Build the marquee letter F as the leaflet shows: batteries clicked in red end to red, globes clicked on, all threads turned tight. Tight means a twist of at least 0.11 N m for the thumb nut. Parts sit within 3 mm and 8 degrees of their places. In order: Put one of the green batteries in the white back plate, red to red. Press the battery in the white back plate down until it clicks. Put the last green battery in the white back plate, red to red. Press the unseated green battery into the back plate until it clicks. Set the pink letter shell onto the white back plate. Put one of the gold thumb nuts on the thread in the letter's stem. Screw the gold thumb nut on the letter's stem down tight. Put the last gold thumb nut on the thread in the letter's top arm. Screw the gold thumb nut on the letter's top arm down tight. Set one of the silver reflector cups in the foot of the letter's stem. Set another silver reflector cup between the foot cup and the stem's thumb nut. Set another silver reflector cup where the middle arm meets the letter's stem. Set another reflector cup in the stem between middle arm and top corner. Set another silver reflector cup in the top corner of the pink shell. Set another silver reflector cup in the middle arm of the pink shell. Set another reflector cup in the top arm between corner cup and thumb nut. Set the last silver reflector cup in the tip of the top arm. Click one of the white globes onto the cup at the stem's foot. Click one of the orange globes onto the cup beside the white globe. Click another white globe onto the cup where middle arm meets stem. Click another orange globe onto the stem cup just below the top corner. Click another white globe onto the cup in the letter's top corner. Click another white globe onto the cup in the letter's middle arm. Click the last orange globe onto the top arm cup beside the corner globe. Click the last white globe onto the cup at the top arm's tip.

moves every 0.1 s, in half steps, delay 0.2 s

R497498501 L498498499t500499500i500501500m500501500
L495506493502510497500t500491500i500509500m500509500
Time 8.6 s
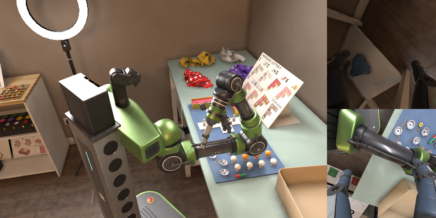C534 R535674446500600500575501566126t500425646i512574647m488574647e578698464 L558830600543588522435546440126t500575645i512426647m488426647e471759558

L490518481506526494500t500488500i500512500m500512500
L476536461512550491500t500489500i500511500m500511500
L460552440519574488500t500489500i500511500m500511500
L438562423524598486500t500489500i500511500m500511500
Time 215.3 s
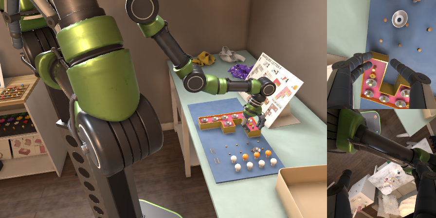C534 R445536356499600500589501455126t500425646i512574647m488574647e477560323 L594715505514599502406514469038t500528645i512473646m488473647e519635503

L499510430492384518500
L498514432495384509500
L496518435497382501500
L495520444499388497500
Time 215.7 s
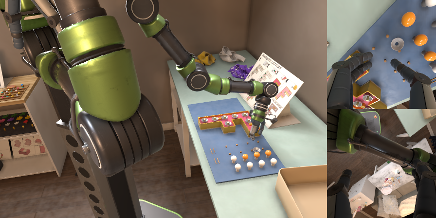C534 R445536356499600500589501455126t500425646i512574647m488574647e477560323 L594717493499600503450502414039t500528645i512473646m488473647e520634502

L496524454500396496500
L498524467500412496500
L500524479499434495500
L501518489499456495500
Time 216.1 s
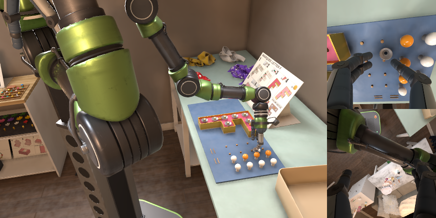C534 R445536356499600500589501455126t500425646i512574647m488574647e477560323 L593721484498600503506503400039t500528645i512473646m488473647e510639500

hold
L500502500499490497500
hold
hold
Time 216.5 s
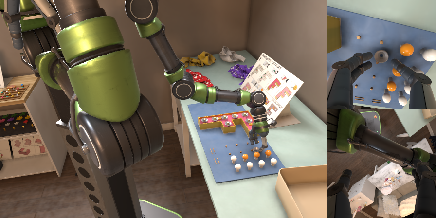C534 R445536356499600500589501455126t500425646i512574647m488574647e477560323 L593723483499600502525502403039t500528645i512473646m488473647e507641499

hold
L497516501t500501500i500499500m500499500
L496532500502500501500
L497540498
L498532499
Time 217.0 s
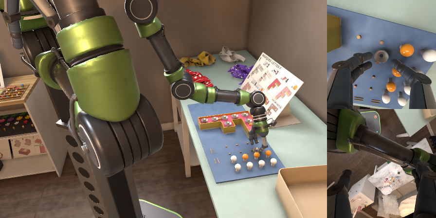C534 R445536356499600500589501455126t500425646i512574647m488574647e477560323 L593725483500600502525502403039t500529645i512473646m488472647e507640499

L499520502
L499508502
hold
hold
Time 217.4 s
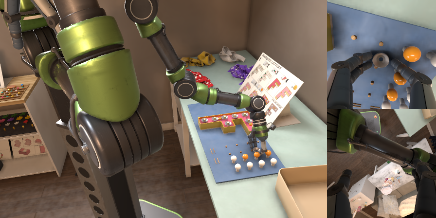C534 R445536356499600500589501455126t500425646i512574647m488574647e477560323 L593729483499600502525503403040t500529645i512472646m488472647e509640499

Lt500500501
hold
Lt500496501i500505500m500505500
L498502503t500496500
Lt500495500i500505500m500505500
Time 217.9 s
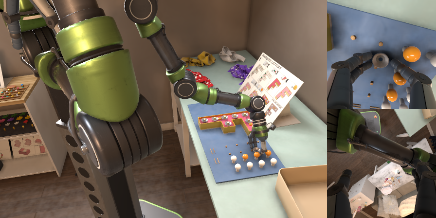C534 R445536356499600500589501455126t500425646i512574647m488574647e477560323 L593729482499600502525502403039t500528645i512472646m488472647e509639499

L497500505t500494500i500505500m500505500
L497488505i500504500m500504500
L497470505t500499500i500501500m500501500
L500444521t500496498i500503499m500504499
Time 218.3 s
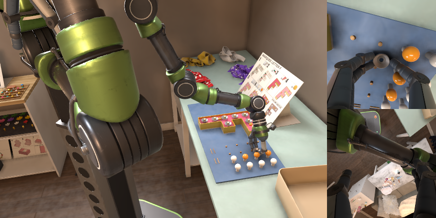C534 R445536355499600500589501455126t500425646i512574647m488574647e477560323 L593729482499600502525502403030t500525646i512478647m488478647e509640499

L503424550t500492497i500506498m500507498
L508422587t500489496i500508497m500509497
L509438621
L513458639t500490497i500508498m500509497
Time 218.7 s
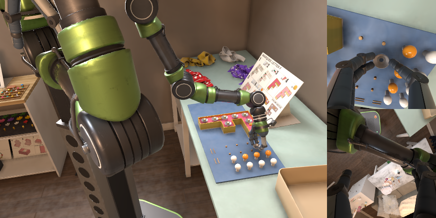C534 R445536356499600500589501455126t500425646i512574647m488574647e477560323 L593721487499600502525503403028t500523645i512479646m488479647e506641501

L513476639
L510488619
L508494590
L503496559
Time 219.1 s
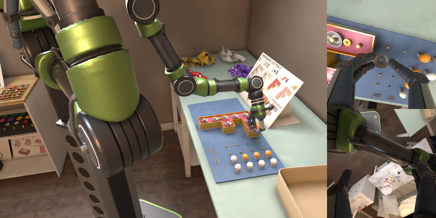C534 R445536356499600500589501455126t500425646i512574647m488574647e477560323 L596714508499600502526502403027t500523645i512479646m488479646e510639507

L500498532
hold
hold
hold
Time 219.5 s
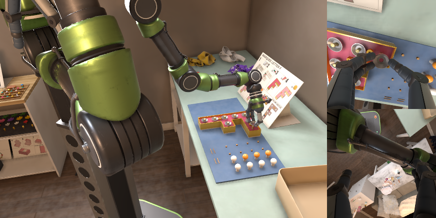C534 R445536356499600500589501455126t500425646i512574647m488574647e477560323 L597714518499600502525502403027t500523645i512479646m488479646e512637510

hold
L500504500
L501510498
L501518498
L500520500
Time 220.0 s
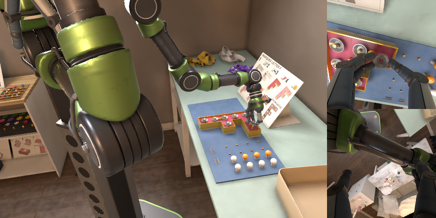C534 R445536356499600500589501455126t500425646i512574647m488574647e477560323 L597714518499600503525503403027t500523645i512479646m488479646e513637510

L497522501
L497520501
hold
hold
